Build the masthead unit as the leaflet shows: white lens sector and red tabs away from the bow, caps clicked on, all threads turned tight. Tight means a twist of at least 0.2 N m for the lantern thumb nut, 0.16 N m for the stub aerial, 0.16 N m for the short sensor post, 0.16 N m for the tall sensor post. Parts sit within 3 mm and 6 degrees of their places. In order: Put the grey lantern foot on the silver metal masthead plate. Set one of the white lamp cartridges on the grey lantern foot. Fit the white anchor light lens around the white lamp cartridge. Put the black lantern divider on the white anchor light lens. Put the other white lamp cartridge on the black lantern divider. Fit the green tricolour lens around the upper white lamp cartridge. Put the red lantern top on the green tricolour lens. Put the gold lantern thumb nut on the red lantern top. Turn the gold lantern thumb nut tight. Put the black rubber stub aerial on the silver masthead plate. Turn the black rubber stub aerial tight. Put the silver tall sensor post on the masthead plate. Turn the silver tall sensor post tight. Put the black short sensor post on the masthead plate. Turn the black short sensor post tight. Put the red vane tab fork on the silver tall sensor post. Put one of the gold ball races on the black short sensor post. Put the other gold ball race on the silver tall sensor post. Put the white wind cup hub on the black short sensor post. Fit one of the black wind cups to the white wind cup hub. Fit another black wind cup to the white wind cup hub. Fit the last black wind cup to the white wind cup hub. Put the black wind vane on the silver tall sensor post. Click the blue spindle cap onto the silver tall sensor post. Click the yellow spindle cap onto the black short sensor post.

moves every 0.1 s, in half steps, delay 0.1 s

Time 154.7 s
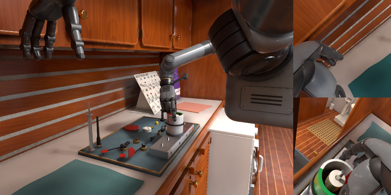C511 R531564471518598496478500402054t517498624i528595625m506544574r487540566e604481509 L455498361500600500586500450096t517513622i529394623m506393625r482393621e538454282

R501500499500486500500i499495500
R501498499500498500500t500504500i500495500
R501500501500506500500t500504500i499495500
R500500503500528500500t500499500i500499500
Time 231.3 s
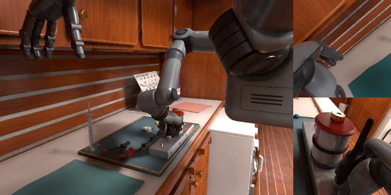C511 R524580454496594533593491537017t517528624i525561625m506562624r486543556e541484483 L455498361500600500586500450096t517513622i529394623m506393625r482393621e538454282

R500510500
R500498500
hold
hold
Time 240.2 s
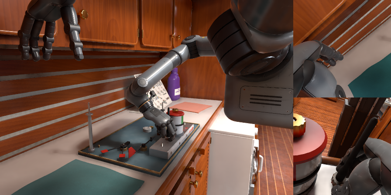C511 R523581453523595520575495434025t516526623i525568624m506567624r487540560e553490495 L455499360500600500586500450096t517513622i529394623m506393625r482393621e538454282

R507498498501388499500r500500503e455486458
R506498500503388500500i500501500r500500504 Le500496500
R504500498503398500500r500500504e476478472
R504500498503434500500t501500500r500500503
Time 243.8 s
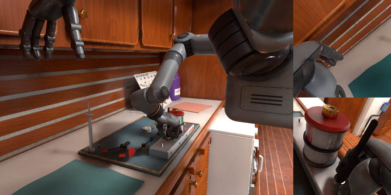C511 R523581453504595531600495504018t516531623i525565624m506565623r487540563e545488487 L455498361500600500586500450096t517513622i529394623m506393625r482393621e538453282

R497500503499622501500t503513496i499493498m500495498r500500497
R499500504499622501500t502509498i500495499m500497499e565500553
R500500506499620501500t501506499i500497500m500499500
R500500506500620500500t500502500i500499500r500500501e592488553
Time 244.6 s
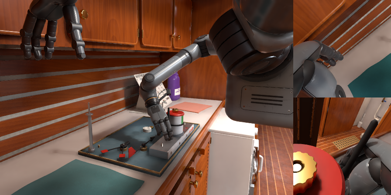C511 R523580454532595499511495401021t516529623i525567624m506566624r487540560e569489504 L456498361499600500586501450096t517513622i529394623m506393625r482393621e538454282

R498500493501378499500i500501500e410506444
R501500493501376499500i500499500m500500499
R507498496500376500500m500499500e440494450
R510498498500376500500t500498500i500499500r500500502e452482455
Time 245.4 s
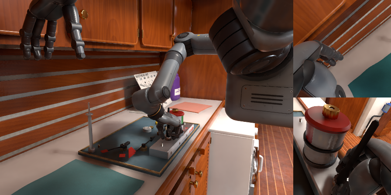C511 R524581453496595531596495527024t517526623i525566624m506567624r487540566e544487486 L455498361500600500586500450096t517513622i529394623m506393625r482393621e539453282

R499498501500566500500t503531487m500486494r500500497e509512511
R496500502500610500500t503526490i499486496m500489496r500500497 Le499504499
R496500502500620500500t503521493i499490497m500491497r500500497e528516529
R496500502500622500500t503516495i499492498m500494498
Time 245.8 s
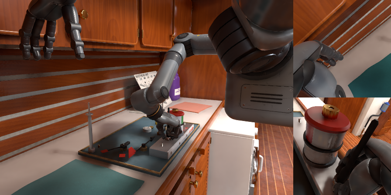C511 R523581453504595531600495504017t516531623i525564624m506564623r487540563e545489487 L455498361500600500586500450096t517513622i529394623m506393625r482393621e539453282

R497500503500622500500t503511497i500495499m500496499r500500497e552510546
R499500504499620501500t502507498i500496499m500498499
R497500506500620503500t501505499i500498499m500499500e581490554
R499500507500620503500t500502500i500499500r500500501
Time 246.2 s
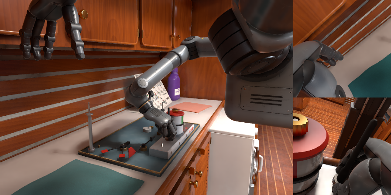C511 R523581454527595517565495424018t517530623i525564624m506565624r487540559e556491497 L455498361500600500586500450096t517513622i529394623m506393625r482393621e538454282

R500500506499604501500t499500500i500501500m500500499e586480542
R500500503499526499500t500500499m500501500
R500500497500442500500t500499500i500502500m500502500r500500501
R498502493500398500500t500498500i500502500m500501500e416516458
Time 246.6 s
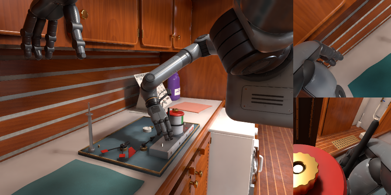C511 R523581454532595498509495401021t516529623i525566625m506567624r487540560e569488504 L456498361499600500586501450096t517513622i529394623m506393625r482393621e538454282

R498500493500390500500t500498500
R501498493501390499500e429506450
R507498496503390500500t500498500r500500502e436498451
R507498498501390501500t500499500e446492455
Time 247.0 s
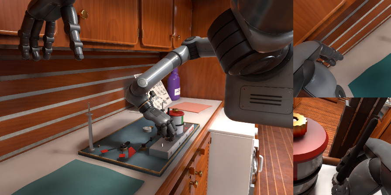C511 R523581453524595520575494434025t516526623i525568625m506568624r487540560e554491495 L455498360500600500586500450096t517513622i529394623m506393625r482393621e538454282

R507498498500388500500r500500503
R504498498501390499500e468484467
R504500498503396500500r500500502
R504498498503434500500m500501501r500500502
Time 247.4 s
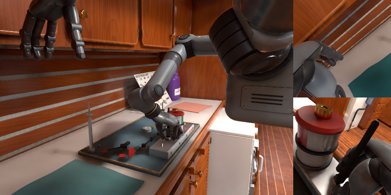C511 R524581453502595530599495509026t516525623i525568625m506568624r487540563e545489488 L455498361500600500586500450096t517513622i529394623m506393625r482393621e538454282

R503498500500476500500r500500502
Rt500499501i500501500r500500502
hold
hold
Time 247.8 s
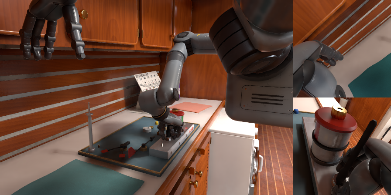C511 R524581453493595530593495537027t516525623i525568625m506569625r487540566e544487486 L456498361500600500586500450096t517513622i529394623m506393625r482393621e538454282

hold
R503498500503474500500t501502500
R504498498503460500500t501511498i500496499m500495499r500500499
R501498499500514500500t500503500i500498500m500498500r500500501e500498500
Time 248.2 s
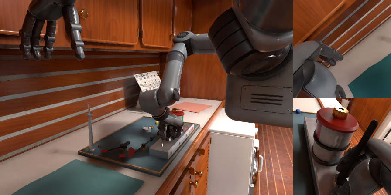C511 R524581453491595530590495543028t517525624i526569625m506569625r487540566e543487486 L455498361500600500586500450096t517513622i529394623m506393625r482393621e538454282

R497500500499582501500t500507498i500497499m500497499r500499500
R493502502500614500500t502519494i499493498m500494497r500500498
R493502504500622500500t504527491i499489497m500490496r500500497e529518530 Le500502500
R496502507499622501500t503518495i499492498m500494498r500500497e542510540
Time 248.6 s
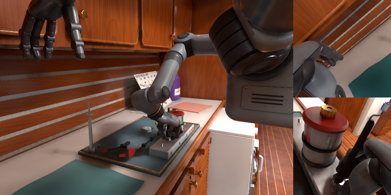C511 R523581453503595532600495504019t516529623i525566624m506564623r487540566e545489488 L455498360500600500586501450096t517513622i529394623m506393625r482393621e538454282

R497500506499622501500t504518495i499491498m500493498r500500497e554508548
R500502506499624501500t504515495i499492498r500500497
R502502507499624501500t503511497i500495499m500496498e581496557
R502502507499622501500t501504499i500499499m500499499r500500501
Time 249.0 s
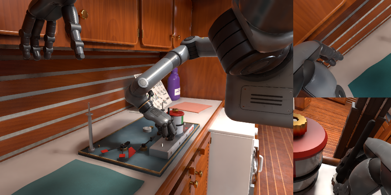C511 R523581453526595518566496425018t515530623i525565624m506564624r487540562e556491497 L455498361500600500586500450096t517513622i529394623m506393625r482393621e538454282

R503502506500606500500t500501500i500501500m500501500r500500502e591482544
R503502500500524500500t500499500i500502500m500502500
R501502496500434500500t500499500i500502500m500503500e443514474
R500502492500390497500m500501500e411516452
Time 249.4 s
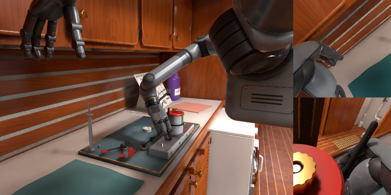C511 R523581454531595500512496401021t514529623i525567624m506566624r487540563e569489504 L456498361499600500586501450096t517513622i529394623m506393625r482393621e538454282

R498500493500380497500i500499500
R501498493501380499500e425502446
R508498494501378499500
R508496497500380500500t501500500e450488456
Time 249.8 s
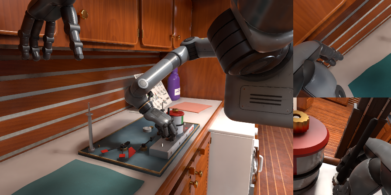C511 R523581453522595523582495444023t514528623i525567624m506567624r487540563e552491494 L455499360500600500586500450096t517513622i529394623m506393625r482393621e538454282

R508498497500380500500t502499500i500500501m500499501r500500504e462478462
R507500498503380500500t502506499i500499500m500499500r500500503e471474467
R507500498503396500500t503518495i500494498m500494498r500501500
R501498499500478500500t504528490i499488496m500489495r500500497
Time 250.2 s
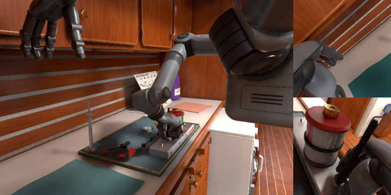C511 R524581453496595531596495529023t516527623i525567624m506566624r487540566e544488486 L455498361500600500586500450096t517513622i529394623m506393625r482393621e538454282

R500498500500568500500t503526491m500490496r500500497
R497498503499612501500t502523492r500500497e519522523
R496498502499622501500t502521493i499492498m500492497r500500497
R497500503499624501500t503518495i500494499m500494498e540510540
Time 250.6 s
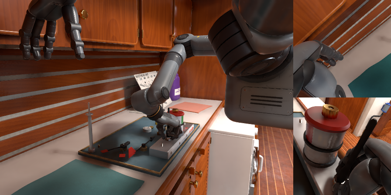C511 R523581453503595532600495505017t516531623i525564623m506565623r487540562e545490488 L455498361500600500586500450096t517513622i529394623m506393625r482393621e538454282

R497500503499622501500t503514496i500496499m500495498r500500497
R497500503500622503500t503510497i500497499m500497499e567500552
R499500504500622503500t501507498i500498499m500498499
R500500506499620501500t500503499i500499500m500499500r500500501e592488553
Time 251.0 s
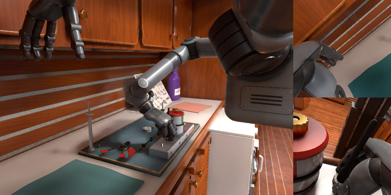C511 R523581454527595518565496424018t517530623i525565624m506565623r487541559e556491497 L455498361500600500586500450096t517513622i529394623m506393625r482393621e538454282

R502500504499604501500t499500500i500500501m500501500r500500502
R500500500500520500500t500499500i500501500m500501500
R501500496500430500500t500499500i500502500m500502500e441510472
R497500492500388500500t500499500
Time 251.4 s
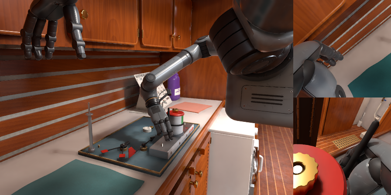C511 R524581454532595500511496401021t516529623i525566624m506567624r487541560e570490505 L456498361499600500586501450096t517513622i529394623m506393625r482393621e538454282

R497500492501378499500t500499500i500501500e410508446
R501498493501376499500i500499500m500499500e422498443
R506498497501378499500i500499500
R508498500501376499500e449492455
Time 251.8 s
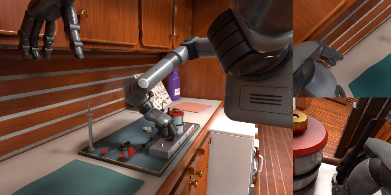C511 R523581453522595523582495442024t516527623i525567624m506568624r487541560e552491494 L455498360500600500586500450096t517513622i529394623m506393625r482393621e538454282

R508498500501376499500m500499501r500500506
R506498500501376499500t501506499i500499500m500499500e469476466
R506498500501392499500t502518496i499493499m500494498r500500502
R501498499503476500500t503528490i499488496m500489495r500500497
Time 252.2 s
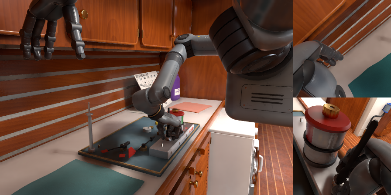C511 R524581453496595531596495528023t517527623i525566624m506566624r487540565e544488486 L455498361500600500586500450096t517513622i529394623m506393625r482393621e538454282

R500498500503566500500r500500497
R496498502500610500500t502521493i499490497m500491497r500500497e521518522
R496498502499618501500t502517495i499493498m500494498r500500497
R497498503500620500500t502514496i500494499m500495499e540512540
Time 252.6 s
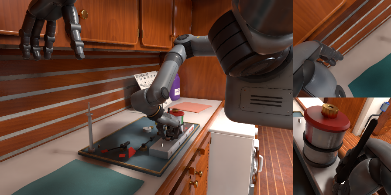C511 R523581453504595532600495503018t516530623i525564624m506564623r487540562e545490488 L455498361500600500586500450096t517513622i529394623m506393625r482393621e538454282

R497498503500620500500t502510497i500496499m500496499r500500497
R497500503499620501500t502508499i500497500m500498500e564500552
R499500504500620503500t501505499i500498500m500499500
R500500506500620503500t500502500i500499500r500500501e592486553
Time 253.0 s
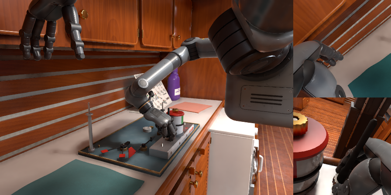C511 R523581454527595517565495424019t517529623i525564624m506565624r487540559e556492497 L455498361500600500586500450096t517513622i529394623m506393625r482393621e538454282

R500500506499602501500t499500500i500500499m500501500
R501500501499524501500i500501500m500501500
R500500497500440500500t500499500i500502500m500502500e448508476
R497500494501400499500t500498499i500502500m500502499
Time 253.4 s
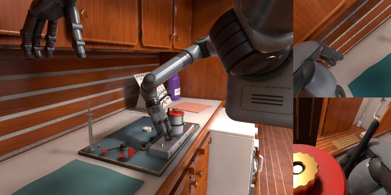C511 R524581454531595499510496401021t516528624i525565624m506567624r487540559e571490505 L456498361499600500586501450096t517513622i529394623m506393625r482393621e538454282

R496500493501392499500e416508452
R501500493501388499500m500499500e425504452
R507498496501386499500m500499500
R508498500501390499500e448494456
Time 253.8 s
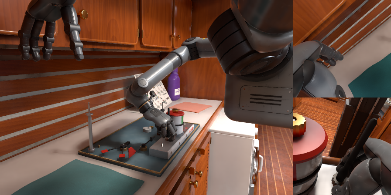C511 R523581453524595520576495435025t516526623i525568624m506568624r487540560e554492496 L455498360500600500586500450096t517513622i529394623m506393625r482393621e538454282

R507498498501390499500t500499500r500500501
R506498500501390499500e465480464
R504498498501396499500
R503498500503434500500
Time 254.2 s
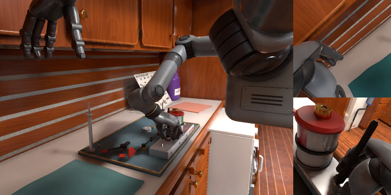C511 R524581453502595531599495509026t516525623i525567624m506567624r487540560e545490488 L455498361500600500586500450096t517513622i529394623m506393625r482393621e538454282

Rr500500501
R501500501i500501501m500501501r500500504
Rt501500501r500500505
R499500501500496500500t501501501i500498500m500499501r500500505
